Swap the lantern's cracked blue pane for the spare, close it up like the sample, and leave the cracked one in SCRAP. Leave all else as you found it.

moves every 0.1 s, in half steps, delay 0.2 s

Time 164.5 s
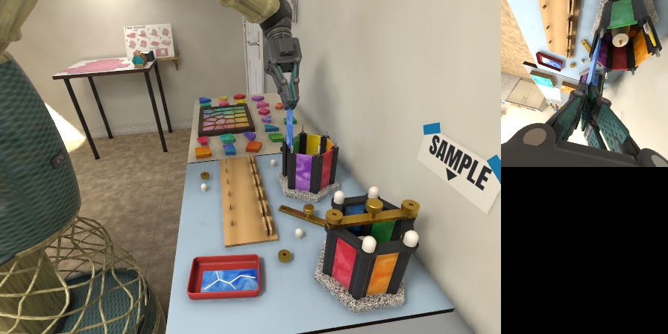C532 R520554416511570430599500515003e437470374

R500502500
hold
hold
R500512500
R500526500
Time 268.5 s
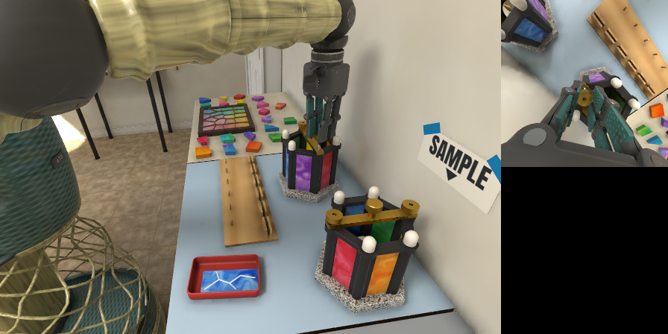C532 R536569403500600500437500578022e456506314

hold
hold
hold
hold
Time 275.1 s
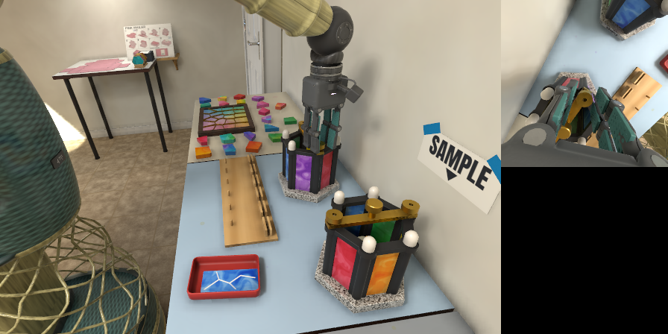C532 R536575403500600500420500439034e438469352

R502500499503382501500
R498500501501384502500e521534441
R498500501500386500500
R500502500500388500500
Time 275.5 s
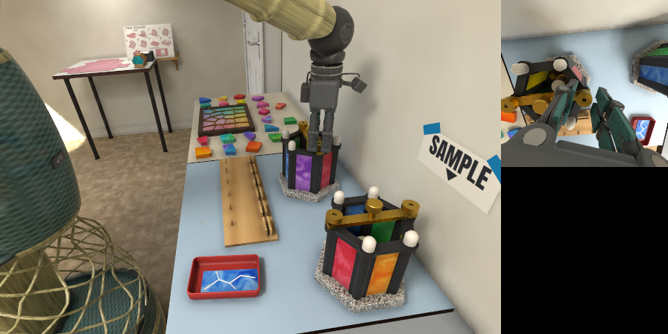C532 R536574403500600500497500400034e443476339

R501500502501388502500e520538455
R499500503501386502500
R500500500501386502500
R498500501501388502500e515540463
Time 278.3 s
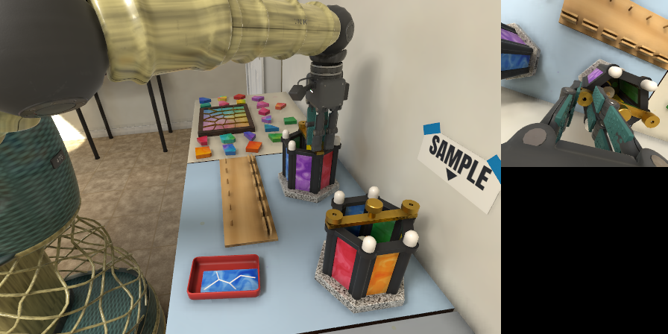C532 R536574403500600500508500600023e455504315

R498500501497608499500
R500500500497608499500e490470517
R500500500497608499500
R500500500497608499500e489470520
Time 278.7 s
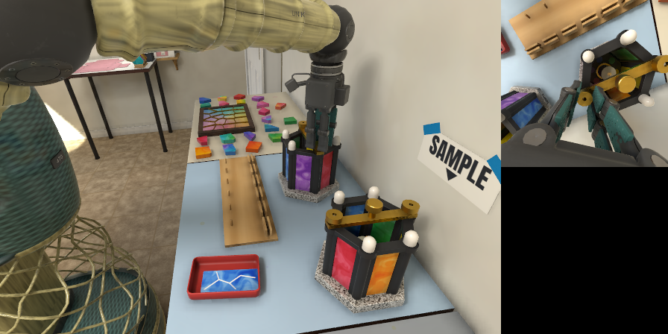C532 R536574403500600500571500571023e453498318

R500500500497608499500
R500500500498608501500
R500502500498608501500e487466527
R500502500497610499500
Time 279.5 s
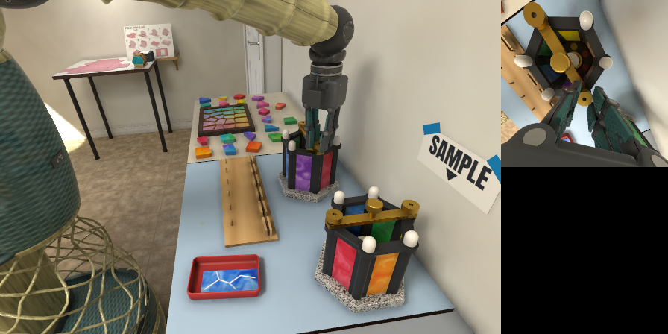C532 R536574403500600500565500424022e447483329

R500502500497614499500
R500502500499614498500
R500502500497616499500e480466556
R500502500497618499500
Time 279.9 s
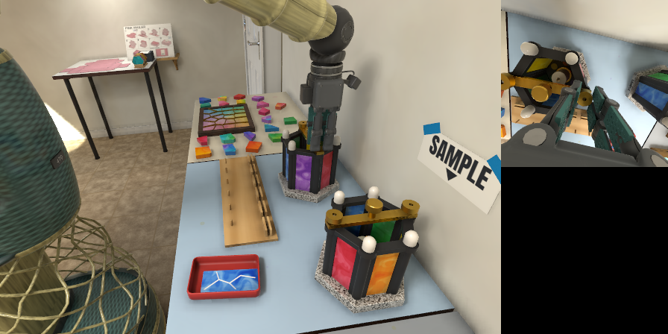C532 R536574403500600501485501401022e443475339

R500502500498618501500
R500502500497618499500e478472568
R500502500497620499500
R500502500498620501500
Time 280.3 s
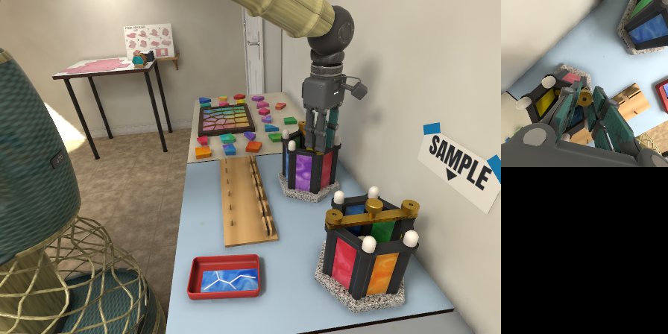C532 R536575403500600501409500460022e438469352

R500502500498618501500e479486578
R500502500496618500500
R500502500496618500500e479494580
R500502500497618499500
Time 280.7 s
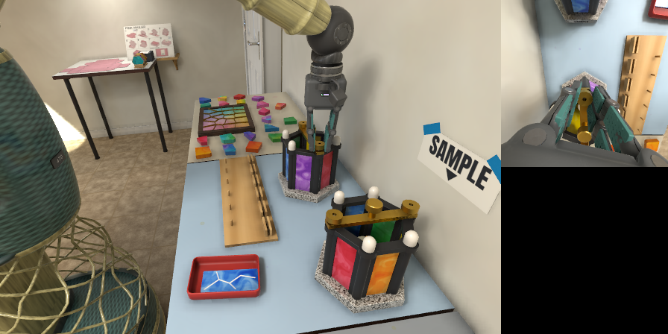C532 R536575403500600501411500546022e433465369

R500502500499618498500
R500502500497600499512
R501500502497554499500
R500500500497516499500
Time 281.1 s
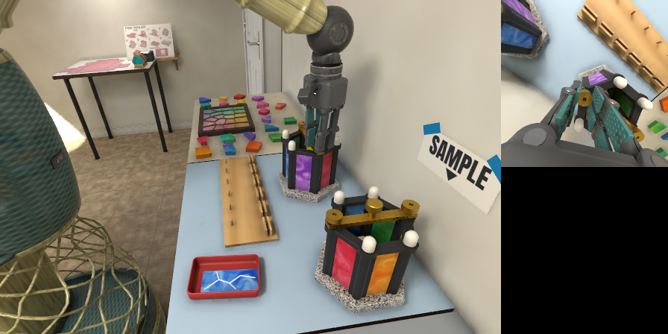C532 R536575403500600500469500595032e429465384

Re500498496
hold
hold
R501500502501450502500
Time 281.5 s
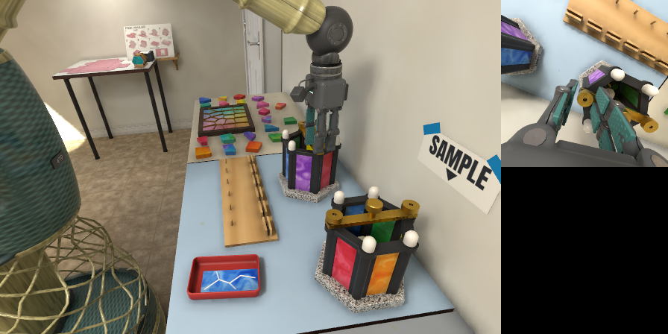C532 R536575403500600500472500596034e429465386

R500500500501400502500
R499500498501382502500e519496421
R498500501500382500500
R499500503502382499500
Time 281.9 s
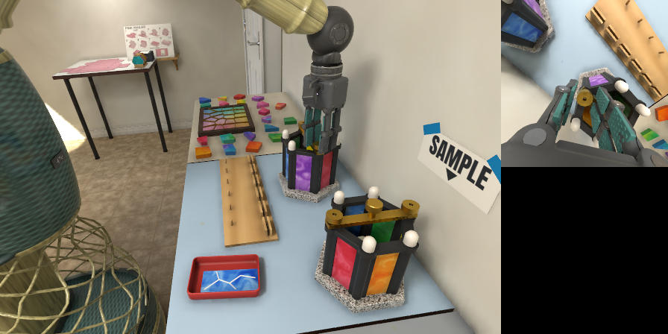C532 R536575403500600500423500564034e432465375

R500500500501382502500e524514418
R501500497501380502500
R501500497501382502500
R499500503501382502500e523524430
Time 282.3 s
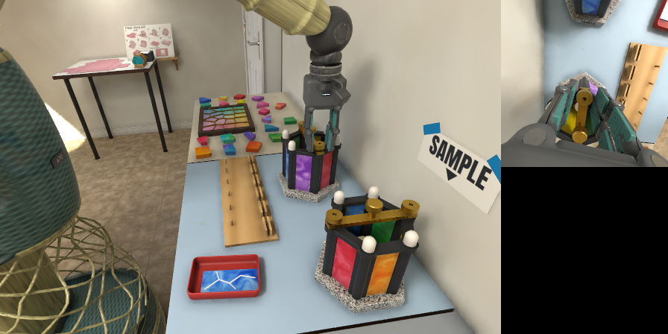C532 R536575403500600500402500480034e437467358

R497500503501382502500
R500500500501382502500e522532434
R500500500501382502500
R500500500503384501500
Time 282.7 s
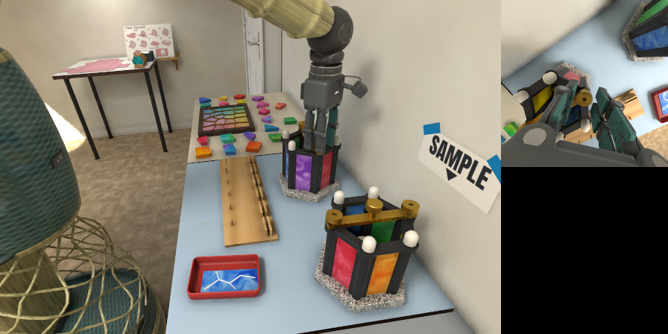C532 R536575403500600500454499411034e442473344

R499500503503386501500e520536448
R498500501500386500500
R500500500500388500500e520538455
R499500503501388502500
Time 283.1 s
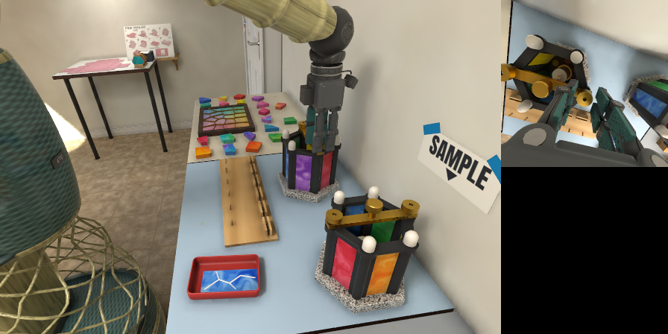C532 R536575403500600500539500408034e446480333

R500500500501388502500
R500500500500388500500e516538465
R499500503502390499500
R500500500501392502500
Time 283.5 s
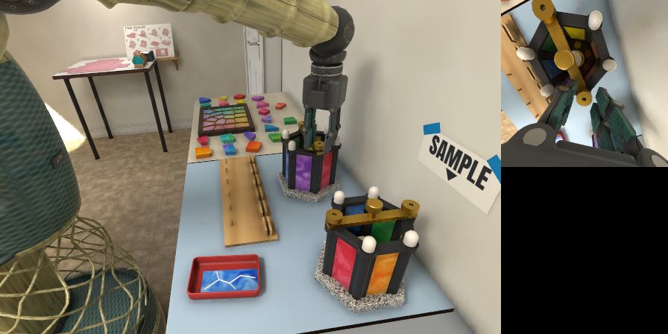C532 R536574403500600500595500468034e450488325

R500500500501392502500e514534477
R499500503500392500500
R498500501500392500500e512536478
R498498501501392502500
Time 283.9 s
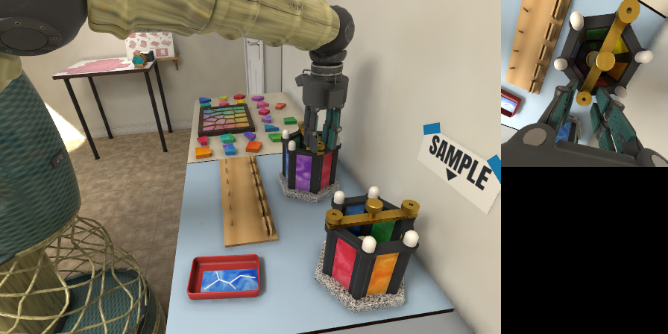C532 R536574403500600500583500556034e452495320

R500500500501392502500
R501500502500392500500e509530485
R498500501500394500500
R500500500501396502500
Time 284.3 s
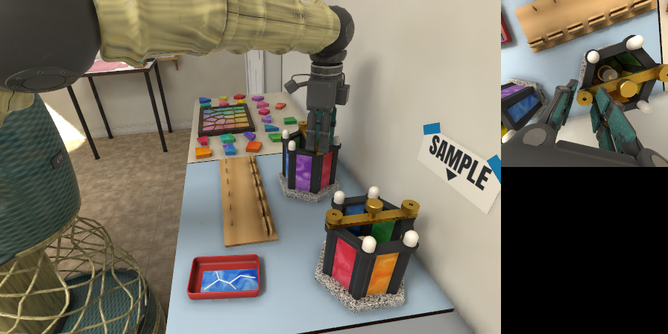C532 R536574403500600499526501597034e455502316

R500500500501398502500e510528487
R499498503501398502500
R498500501501414502481
R500500500500452500500
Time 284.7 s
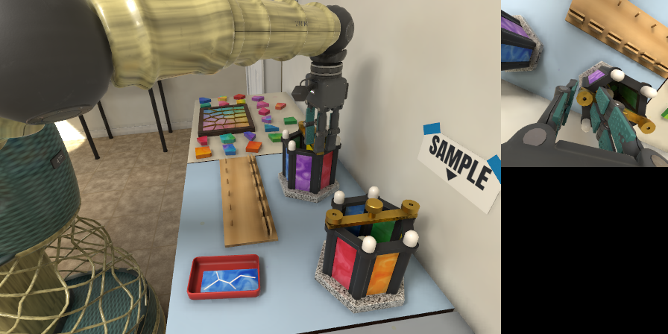C532 R536574403500600500451500587034e457508313

R500500500
hold
hold
hold
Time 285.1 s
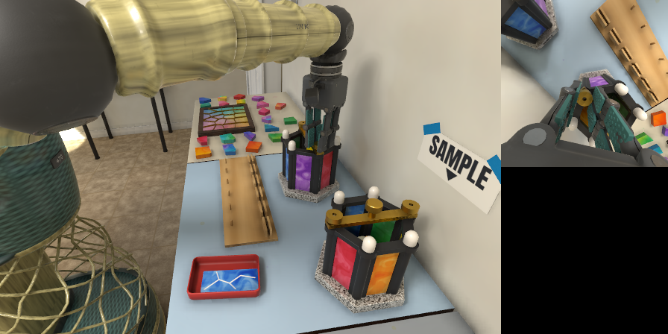C532 R536574402500600499434500575023e457509313

R500500500500544500500e498498501
R500500500500586500500
R500500500500602500500e492478508
R498500501499604498490
R498500501499604498500e491474510
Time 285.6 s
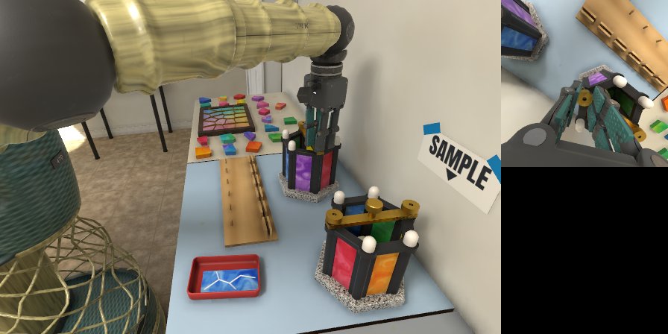C532 R536574402499600500479500598023e456506314

R499500503497606499500
R501500502498608501500e492472516
R500500500500608500500
R500502500499608498500e492472518
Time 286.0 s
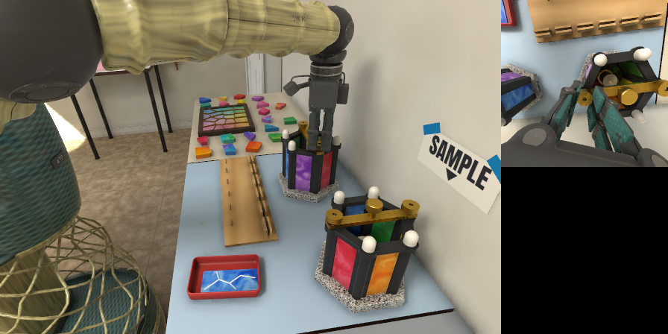C532 R536574403500600500547500589023e454500317

R500502500497608499500
R500502500498608501500e488468522
R500502500498608501500
R500502500497608499500e487468527
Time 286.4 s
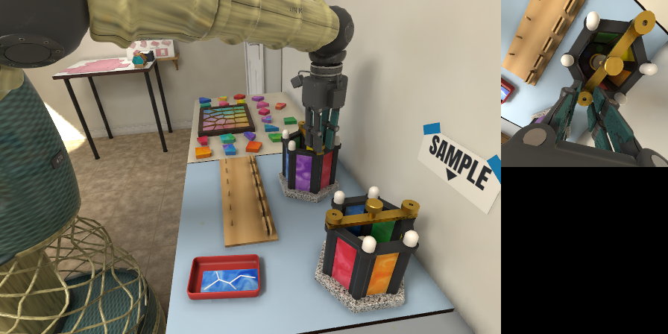C532 R536574403500600500599500517023e451493321

R500502500497608499500
R500502500499608498500
R500502500497608499500e485466532
R500502500498610501500
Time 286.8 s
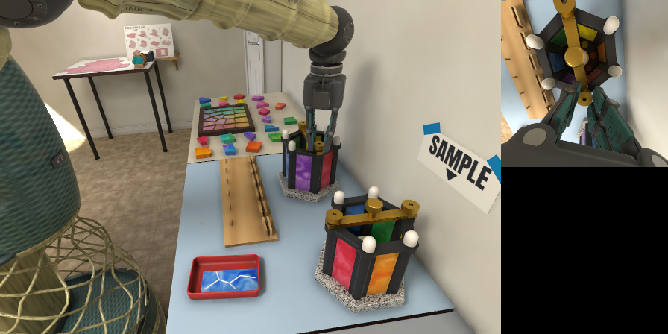C532 R536574403500600500586500449023e448485327

R500502500498612501500
R500502500497614499500e481464547
R500502500497614499500
R500502500497616499500e479464554
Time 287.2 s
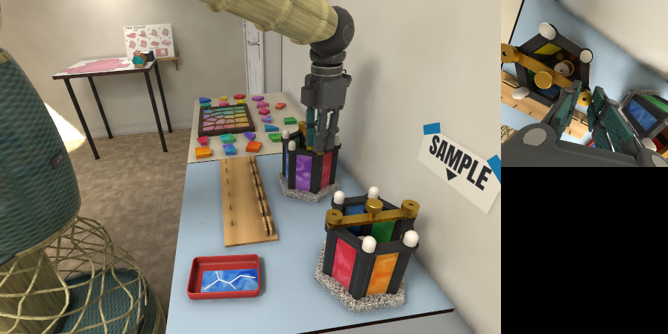C532 R536575403500600501508501400023e445478335

R500502500497618499500
R500502500497618499500e479468563
R500502500498618501500
R500502500498620501500
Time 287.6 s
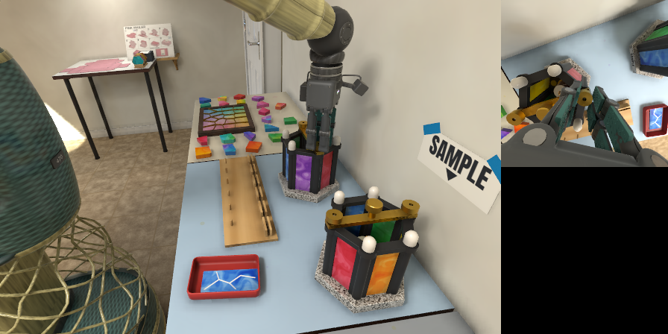C532 R536575403500600501429501430023e440471347

R500502500498620501500e478478576
R500502500497618499500
R500502500497618499500e479488578
R500502500496618502500
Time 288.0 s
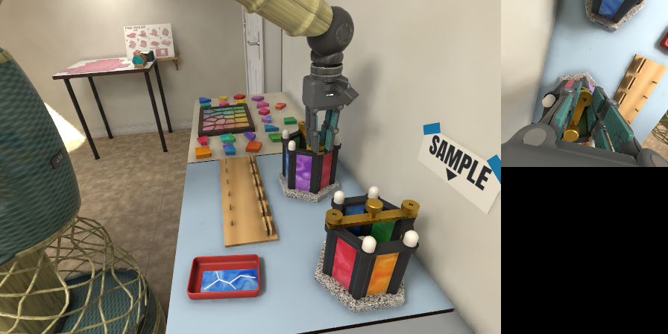C532 R536575403500600501401500512023e435466363

R500502500498618501500e480496582
R501502502497618499500e480498582
R501502502497604499512
R501500502497560499500
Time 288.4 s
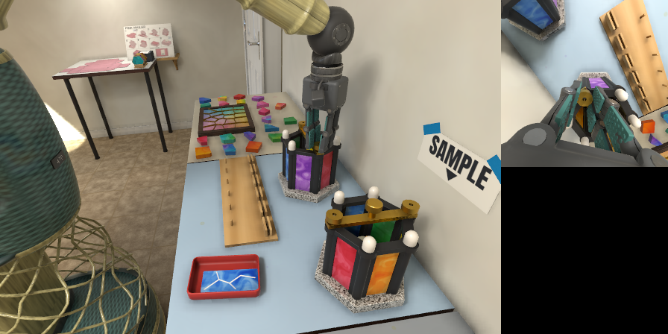C532 R536575403500600501438499579023e431465379

hold
hold
hold
R498500501
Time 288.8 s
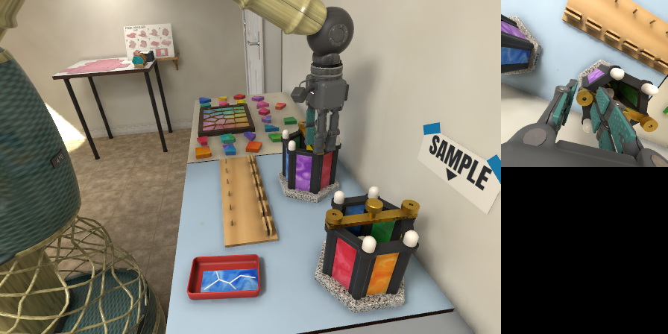C532 R536575403500600500472500596035e429465385

hold
hold
R500500500500452500500
R500500500500402500500
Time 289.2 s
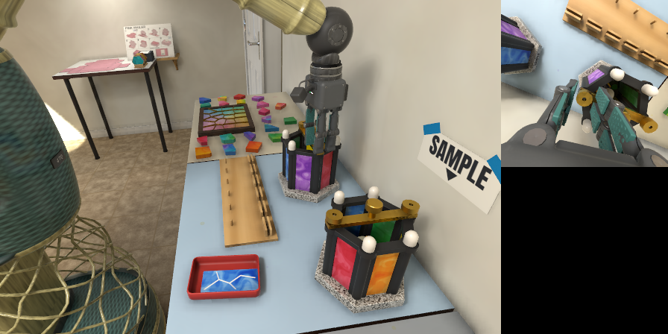C532 R536575403500600500471500596035e429465385

R501500497501382502500
R500500500501382502500e523506419
R499500503500382500500
R498500501500380500500e523512421
